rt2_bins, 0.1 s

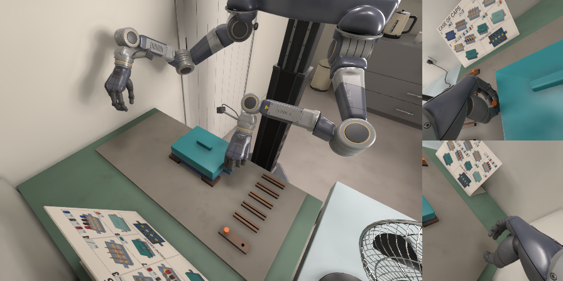R 567 -387 205, 0 1 -100, 94 34 0, 34, tips 15 22 125, 24 71 125, 7 71 126, -10 40 66, -22 39 60. L 462 42 68, 0 -2 -100, -97 -26 0, 7, tips 15 -34 124, 24 -56 125, 6 -55 125, -10 -43 56, -22 -42 51. Base. Camera 888 269 656, -57 -43 -70, -62 79 2

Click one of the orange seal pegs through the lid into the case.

0 128 128 128 128 128 128 165 128 128 128 128 128 128 128 128 128 128 128 128 128 128 128 128 128 125 128 128 128 255 128 126 127 128 129 127 128 128 128 128 128 128 128 128 128 128 128 128
